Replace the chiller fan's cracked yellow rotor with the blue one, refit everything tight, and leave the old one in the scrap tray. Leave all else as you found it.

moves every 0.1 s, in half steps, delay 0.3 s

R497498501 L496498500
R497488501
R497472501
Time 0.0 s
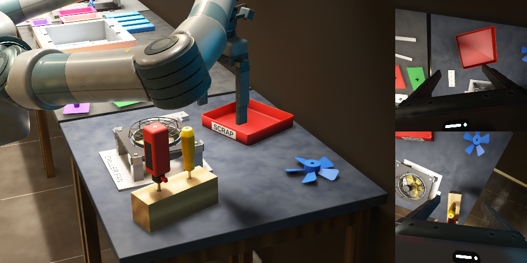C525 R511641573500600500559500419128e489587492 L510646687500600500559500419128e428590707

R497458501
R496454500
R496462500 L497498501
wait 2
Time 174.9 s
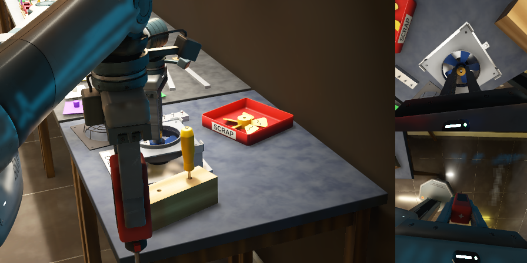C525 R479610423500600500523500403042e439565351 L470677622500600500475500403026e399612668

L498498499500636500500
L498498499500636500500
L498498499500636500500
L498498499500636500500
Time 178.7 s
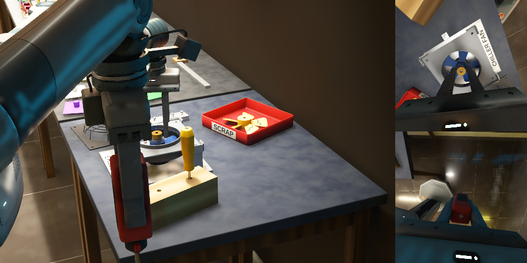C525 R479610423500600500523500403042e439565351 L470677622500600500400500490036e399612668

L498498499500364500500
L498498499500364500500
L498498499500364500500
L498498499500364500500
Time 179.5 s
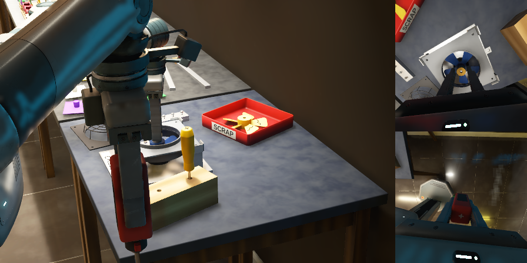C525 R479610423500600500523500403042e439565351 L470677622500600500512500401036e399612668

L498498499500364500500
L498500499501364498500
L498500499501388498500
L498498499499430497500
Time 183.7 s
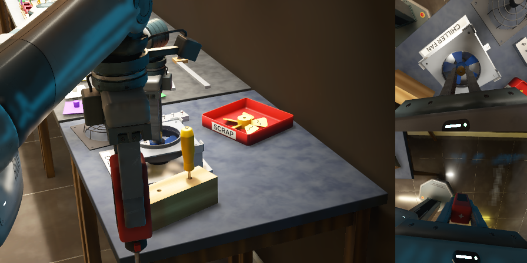C525 R479610423500600500523500403042e439565351 L470678622500600500518500598026e399613668

hold
L500498500501500498510
hold
hold
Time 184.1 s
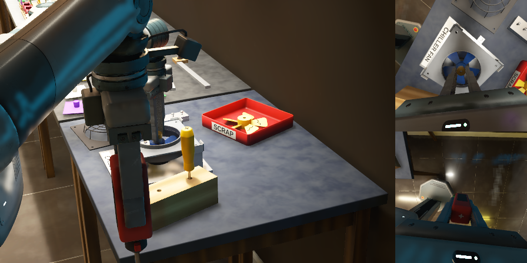C525 R479610423500600500523500403042e439565351 L470678622500600500539500592026e399613668

hold
L496498500500492500500
L496498500500456500500
L498498499500412500500
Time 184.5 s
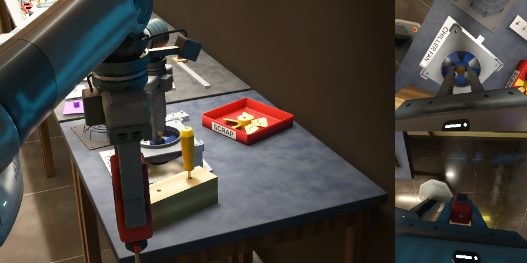C525 R479610422500600500523500403042e439565351 L470677622500600500539500592036e399613668

L498498499500380500500
L498498499498368499500
L497498501498366499500
L497498501500364500500
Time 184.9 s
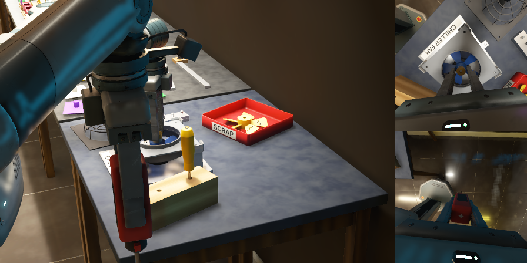C525 R479610422500600500523500403042e439565351 L470677622500600500510500599036e399613668

L498498499500364500500
L498498499500364500500
L498498499500364500500
L498498499500364500500
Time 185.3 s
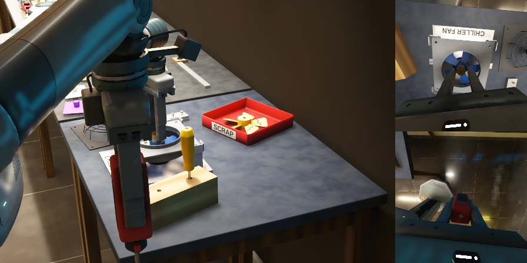C525 R479610423500600500523500403042e439565351 L470677622500600500437500578036e398612668

L498498499500364500500
L498500499500364500500
L497500501500364500500
L497500501500364500500
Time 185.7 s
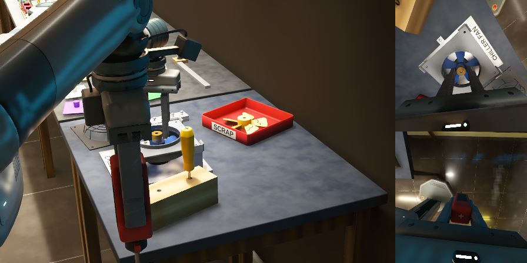C525 R479610423500600500523500403042e439565351 L470677622500600500400500509036e399613668

L497498501500364500500
L498498499500364500500
L498498499500364500500
L498498499500364500500
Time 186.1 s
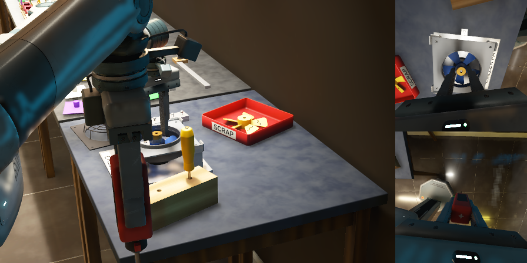C525 R479610423500600500523500403042e439565351 L470678622500600500424500435036e399613668

L498498499500364500500
L498498499500364500500
L498498499500364500500
L498498499498364499500
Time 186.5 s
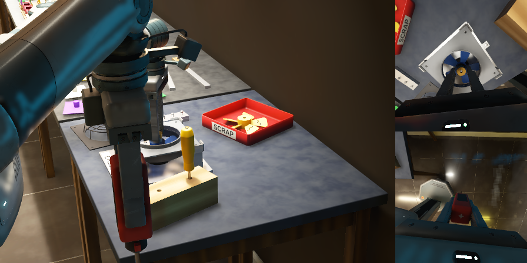C525 R479610423500600500523500403042e439565351 L470678622500600500493500400036e399613668

L498498499498364499500
L497498501500364500500
L497498501500364500500
L498498499500372500500
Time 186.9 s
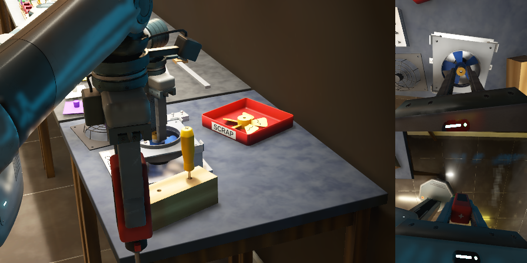C525 R479610423500600500523500403042e439565351 L470678622500600500566500425036e399613668

L498498499500408500500
hold
hold
L498500499500496500464
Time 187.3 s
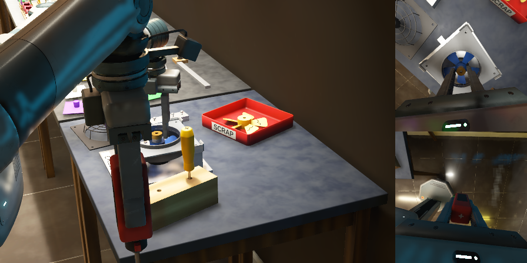C525 R479610423500600500523500403042e439565351 L470677622500600500600500492036e399613668

hold
hold
hold
hold
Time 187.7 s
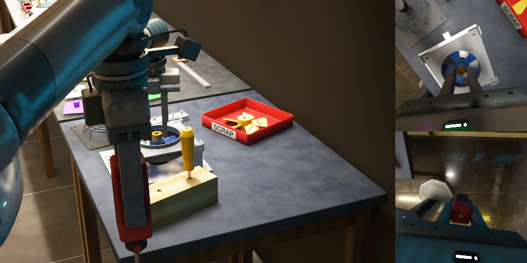C525 R479610423500600500523500403042e439565351 L470677622500600500600500506027e399613668

hold
L500498500501542498500
L498498499501584498500
L498498499500618500500
L498498499500628500500
L500498500500630500500
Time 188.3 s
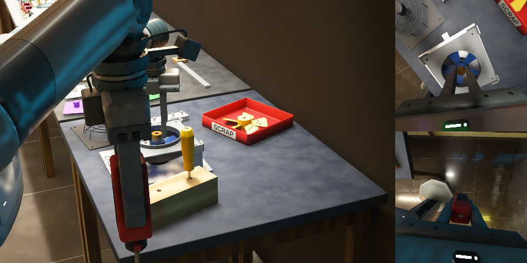C525 R479610423500600500523500403042e439565351 L470677622500600500600500495027e399613668

L500498500500630500500
L500498500500630500500
L500498500500630500500
L500498500500630500500
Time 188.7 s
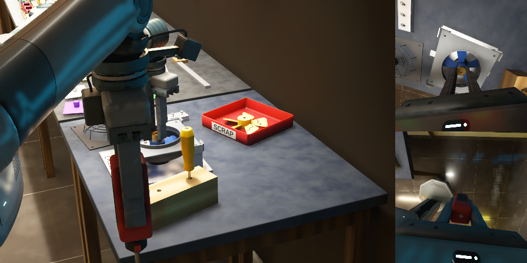C525 R479610423500600500523500403042e439565351 L470677622500600500570500429027e399613668

L498498499500630500500
L498498499500630500500
L498498499500630500500
L498498499501630498500
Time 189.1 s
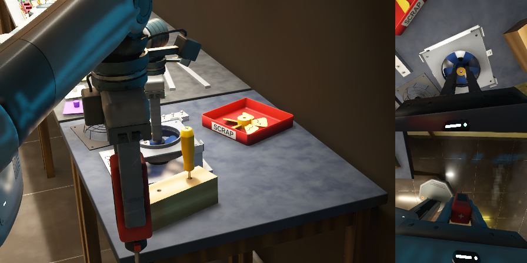C525 R479610423500600500523500403042e439565351 L470678622500600500502500400027e399613668

L500498500500630500500
L500498500500630500500
L500498500500630500500
L500498500500630500500
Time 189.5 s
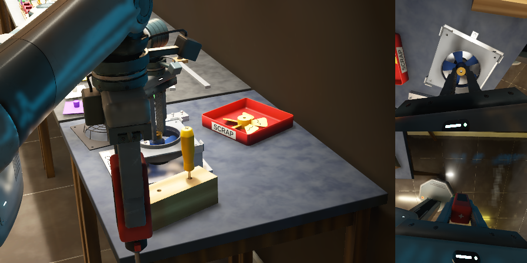C525 R479610423500600500523500403042e439565351 L470678622500600500433500426027e399613668

L498498499500628500500
L498498499500614500500
L498498499500598500500
L498498499500580500500
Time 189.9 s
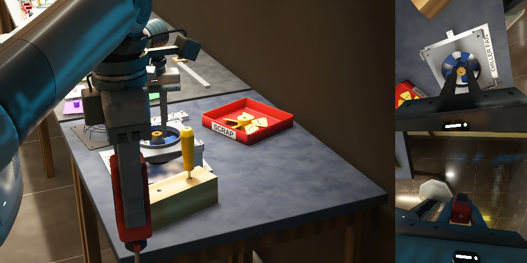C525 R479610423500600500523500403042e439565351 L470678622500600500400500493027e399613668

L498498499500564500500
L498498499500544500500
hold
hold
